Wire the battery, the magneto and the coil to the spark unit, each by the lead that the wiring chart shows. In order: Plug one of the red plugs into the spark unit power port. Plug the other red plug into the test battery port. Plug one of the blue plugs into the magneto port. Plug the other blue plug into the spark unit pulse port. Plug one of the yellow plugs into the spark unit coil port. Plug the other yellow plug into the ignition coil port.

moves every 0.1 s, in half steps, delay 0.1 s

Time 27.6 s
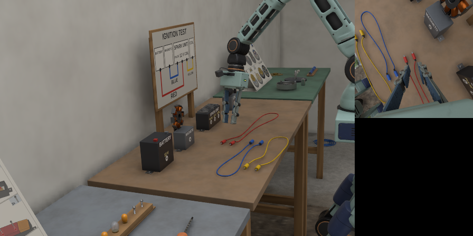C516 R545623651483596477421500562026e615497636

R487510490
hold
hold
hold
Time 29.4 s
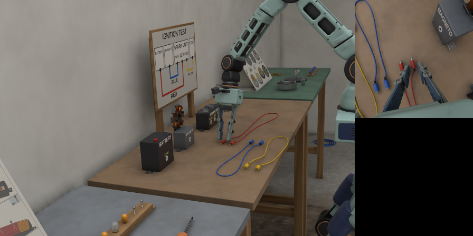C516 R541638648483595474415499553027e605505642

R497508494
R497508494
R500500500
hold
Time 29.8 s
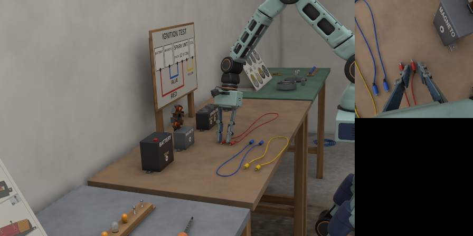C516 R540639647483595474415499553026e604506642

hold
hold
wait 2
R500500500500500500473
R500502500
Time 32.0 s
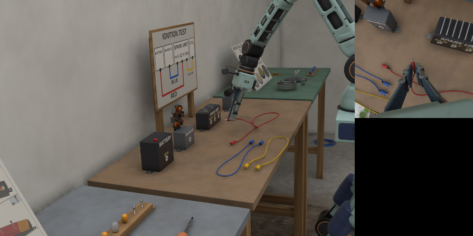C516 R553625675467594498497501600011e620494637

R523508569500558500500
R517514572501554499500e473512496
R506524572503542500500e463522506
R493530560503526500500
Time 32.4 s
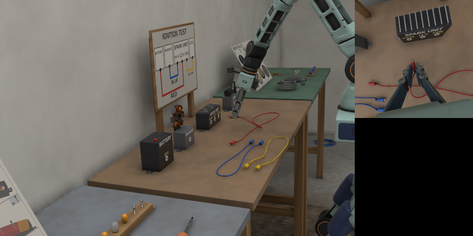C516 R556627689468594510533501594011e618495637

R487528543
R483520523
R489512509
R493504502
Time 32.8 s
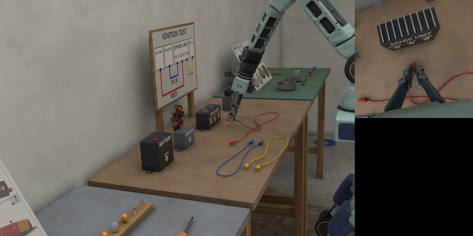C516 R553633697469594513540500592011e611501641

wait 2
R500500500
hold
R499502501
R489502512500502500500
R478504523
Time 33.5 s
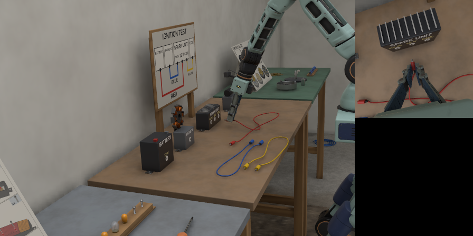C516 R553633697469594513540500592011e610501641

R469504529
R468504528
R471500522
R476500513
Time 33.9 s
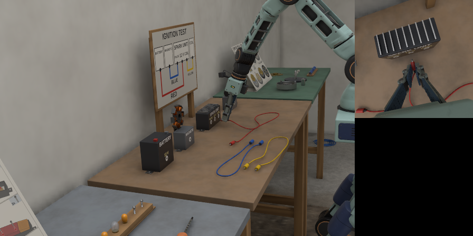C516 R547634703470594513541500591011e605505643

R479500510
R480500509
R482500507
R480500509
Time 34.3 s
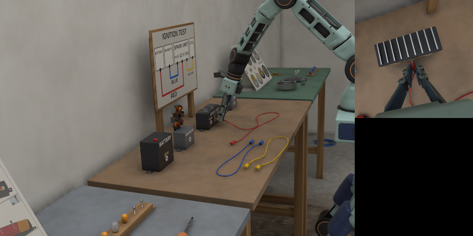C516 R543634705470594513541500591011e603508644

R475500512
R469500515502500504500
R466502515
R462502516
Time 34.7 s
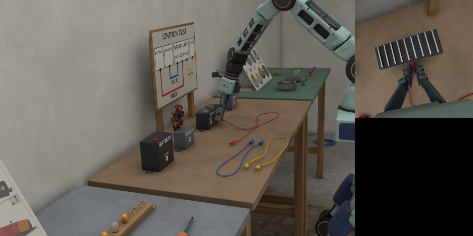C516 R541633706471595512540501591011e600510644

R461502518
hold
hold
R476502510
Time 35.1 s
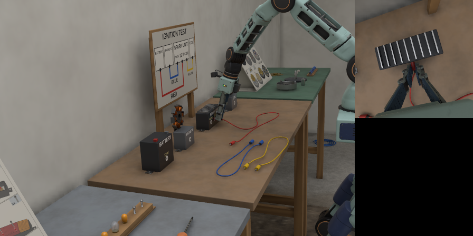C516 R541633706473596511541501591011e599511644

R492502503
R499502499
R503502497
R503500497
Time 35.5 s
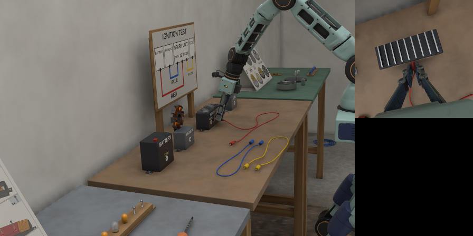C516 R541634705470594513541500591011e602509644

hold
hold
R503500497500500500516
hold
hold
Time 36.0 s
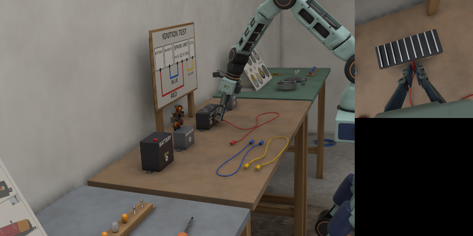C516 R542634705469594513541500591012e603508644

hold
hold
hold
R506490497
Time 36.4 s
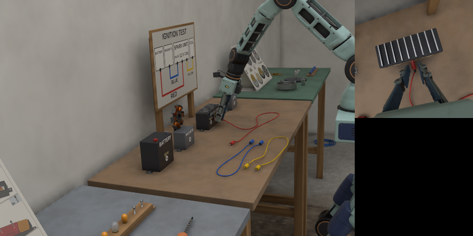C516 R542634705469594513541500591027e603508644

R517472491
R531454474500492500500
R544444451500482500500
R545450433500468500500e562448468
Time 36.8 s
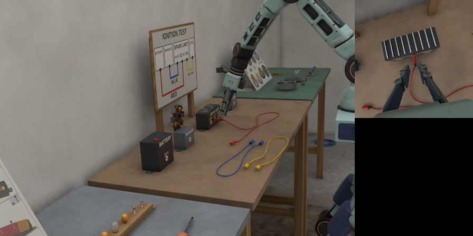C516 R547627701468594512537500593027e607503642

R534472422499452499500
R518490420500442497500
R508498422500438497500
R503500425499438499500
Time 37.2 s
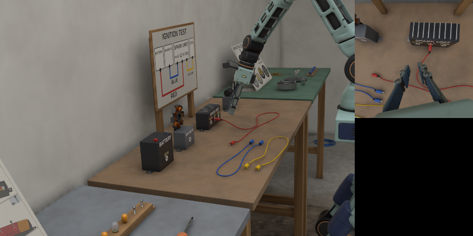C516 R553621684467594501501499600027e619494637

R497500428499436499500
R493500429499438499500
R490502427500438497500
R491506425500438497500
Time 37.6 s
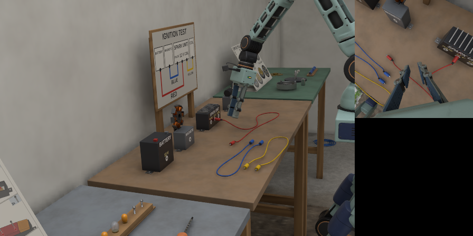C516 R552621666473595484450500586027e621494638

R490508421500438500500
R489514422500446500500
R490520424500454500500
R493522435500468500500
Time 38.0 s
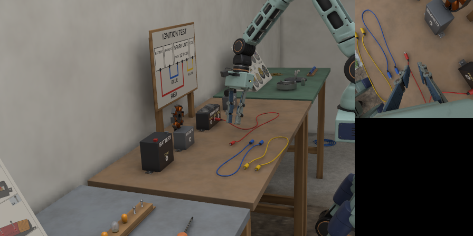C516 R551623651481595476421500562027e619495637

R496518458
R498512476
R500506492e494502494
Re496502496
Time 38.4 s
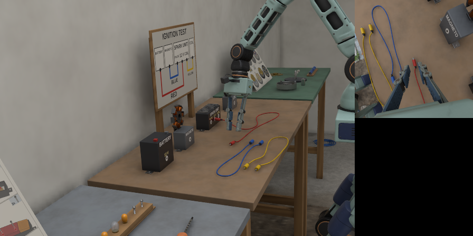C516 R550627643483595474416500554027e616496636

hold
hold
R496522496500498500500
R493542493
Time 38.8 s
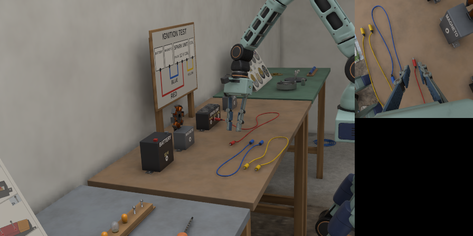C516 R550627643483595474416500554027e616496635

R494550494
R497544497500498500500
R499534499
R497520500
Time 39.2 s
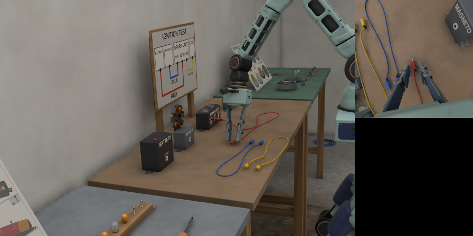C516 R549638642484595474415500552027e609501639

R500508500
hold
R500504500
R500504500500502500473
hold
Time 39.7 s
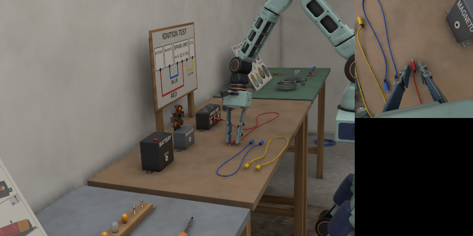C516 R548639642484595474415500552027e608502640

R500506500499500499500
hold
hold
hold
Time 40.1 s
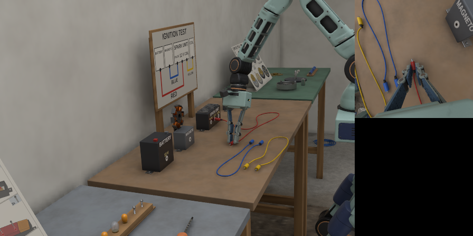C516 R548639642484595473415500553012e608502640

hold
hold
hold
hold
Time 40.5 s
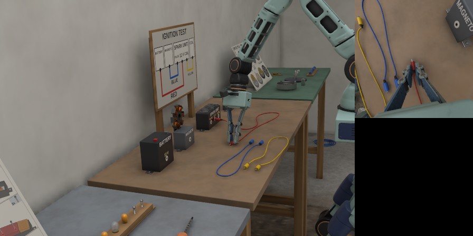C516 R548639642484595473415500553011e608502640

R501478496
R495454487500504500500
R477436461500522500500
R462440433500540500500
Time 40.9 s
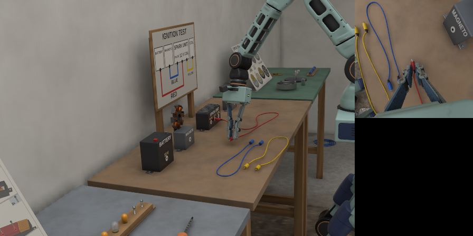C516 R547633640483595474417500555011e611500638

R452458415500552500500
R450480413500560500500
R450494416499562501500
R452498418499562501500e491504414
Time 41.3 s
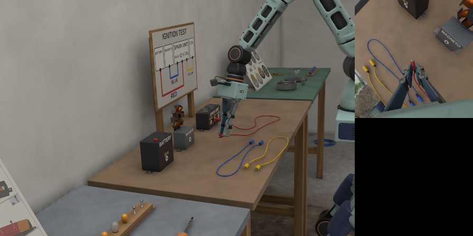C516 R537625622474595483446500584011e615495623

R455500420499564501500e489512398
R452500418499566501500
R450502419501564501500
R445504416501564501500
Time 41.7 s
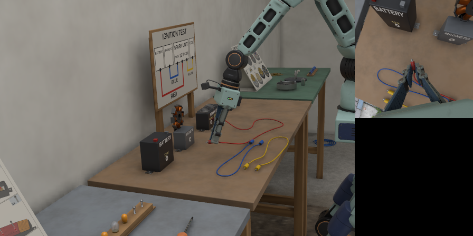C516 R527625604468595496491501600011e612497602

R437510412500560503500
R435514415500554503500
R435522429500540503500
R438528449500526503500
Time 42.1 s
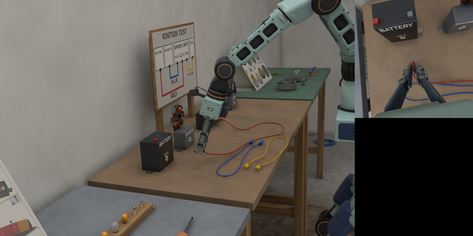C516 R513627586469594511533499595011e609511575

R454526478
R470520496
R483512503497500500500
R492506503
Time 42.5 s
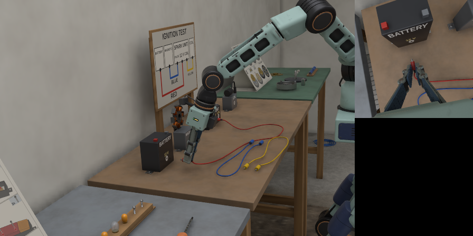C516 R504632581469594514540500592011e602522567

hold
hold
R488502513
R475504526500500503500
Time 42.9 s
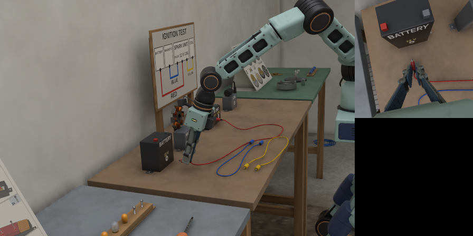C516 R503633582469594513540500592011e601523568

R467504532
R467502529
R467502523
R471502516e480522506
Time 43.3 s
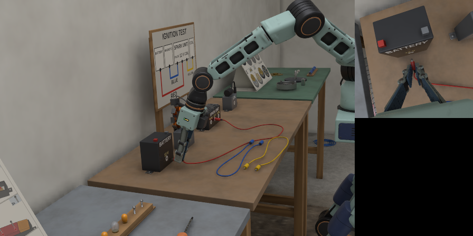C516 R496634588469594513540500592011e596526572

R476500510e484518502
R482500507e487512505
R482498510
R475500512
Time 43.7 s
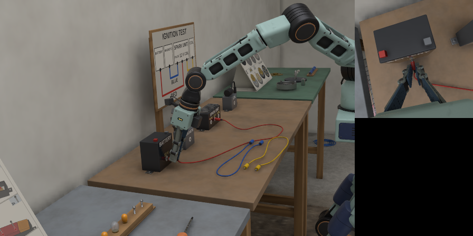C516 R492633590469594514540500592011e593530573

R473502510
R469502512
R468502513
R461504515
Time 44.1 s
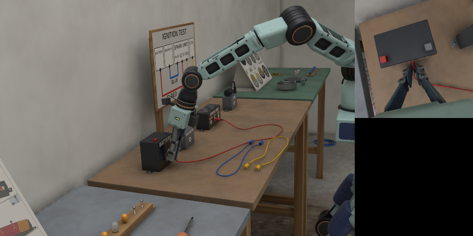C516 R491633591471595513540500592011e590531575

R461504515
hold
hold
R476504508
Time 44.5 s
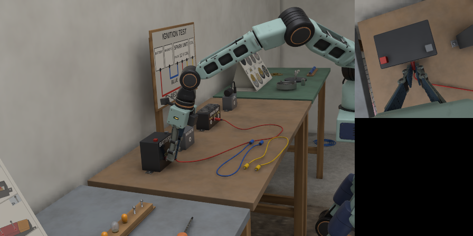C516 R491633591473595512540499592011e589533576

R490504502
R499504499
R503502497
R503502497
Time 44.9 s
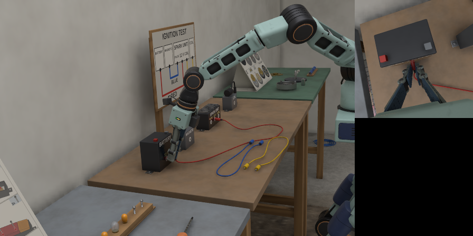C516 R491633591469594513540500592011e591530574

hold
hold
R503502497500500500516
hold
hold
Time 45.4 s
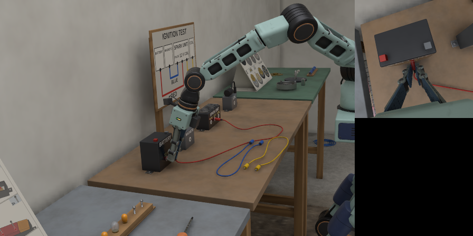C516 R491633591468594514540500592012e592530574

hold
hold
hold
R507488498
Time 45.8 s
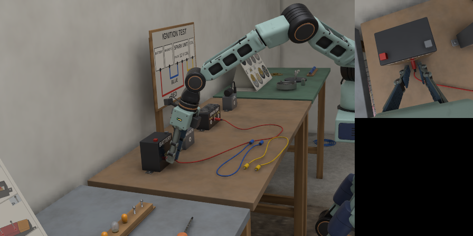C516 R491634590468594514540500592027e592530573

R518470495
R542452496500508500500
R572444503500520497500
R594452515500534497500
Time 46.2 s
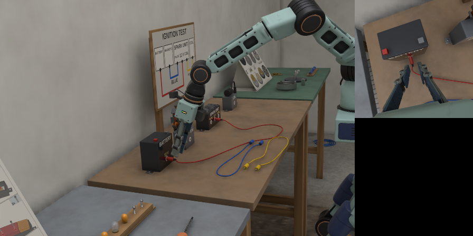C516 R498626590469594515544501590027e597524572

R598472531500548497500
R593490542500558497500e550488462
R583498549500562497500e537502461
R575500549500562497500
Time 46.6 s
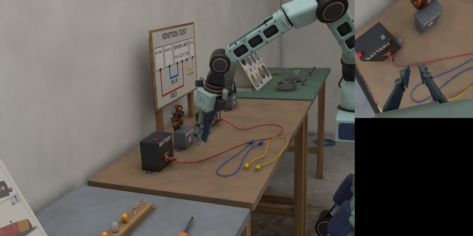C516 R518621597477594524573501568027e611516566

R570500551500564497500
R569502555500566497500
R566502555500564497500
R566502555500562497500
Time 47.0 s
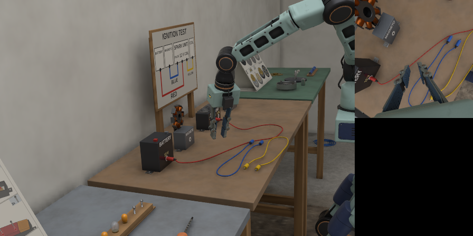C516 R535621610493595531598501520027e615517561

R568504557500562497500
R569506561500562497500
R572508564500560500500e486514500
R572514564500552500500
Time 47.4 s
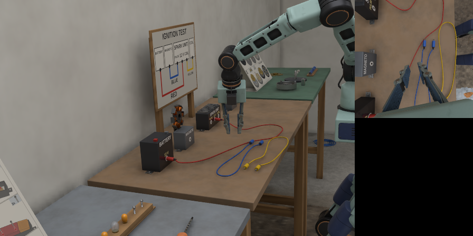C516 R548622622507595531598500479027e614518560

R571518559500542500500
R556520548500526497500
R539518532501512499500
R520512514
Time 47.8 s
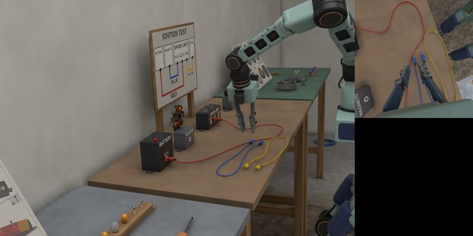C516 R562626634515595527589500454027e611519562

R509504505
R500500503
hold
hold
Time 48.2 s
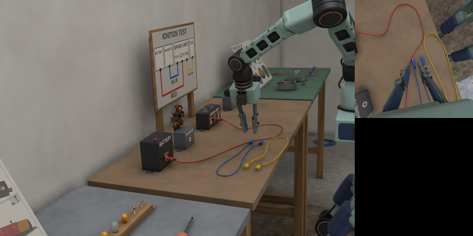C516 R564627635514595528589500454027e611519563

R503522508486500506496
R505542515476498510500
R503546517482500510500
R502540507492500506500
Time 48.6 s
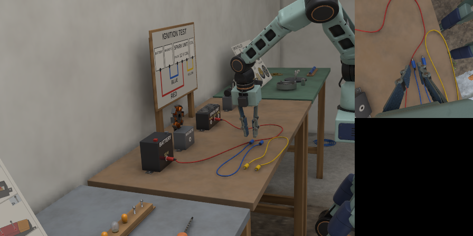C516 R564633637510598518589499454023e608515570

R501530501
R500518503499500501500
R500508500
hold
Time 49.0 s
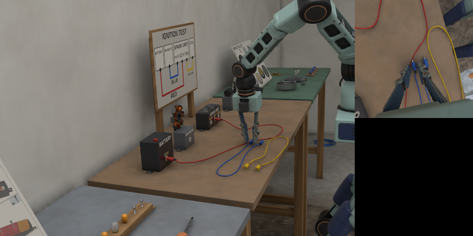C516 R564638638508599515589500454023e604516574

hold
R500502500500500500476
hold
hold
hold
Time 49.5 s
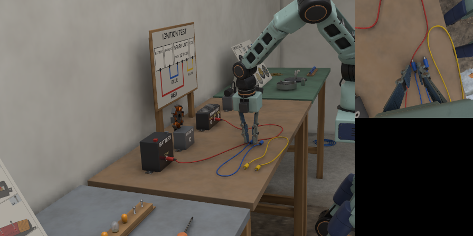C516 R564639638508599515589500454012e604516574

hold
hold
hold
hold
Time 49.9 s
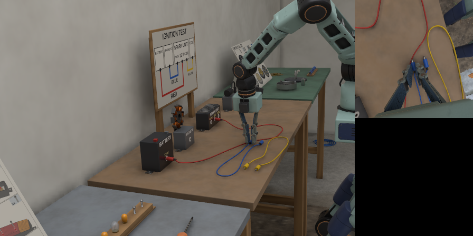C516 R564639638508599515589500454011e604516574

R499476499
R494450497500496500500e524482492
R481440493500472500500e532472498
R467446491501448499500e534468508
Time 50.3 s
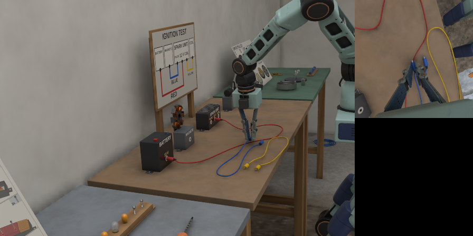C516 R564633638508599515589500455011e606513573

R457462487501436499500e526472516
R452482484500432500500e513478521
R450494485500434500500
R453498485501434501500
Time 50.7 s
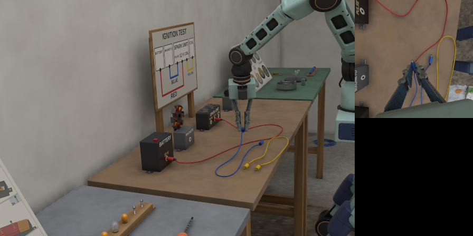C516 R555625635501598518600499499011e612507576

R453500485500432503500
R454500487500434503500
R452502487499432501500
R453504488500434500500
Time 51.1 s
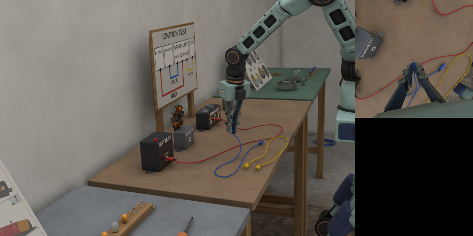C516 R545625632491598516588500548011e612504583

R446506490501434501500
R443512493500436503500
R439518497499450501500
R442524503499466501500e458526521
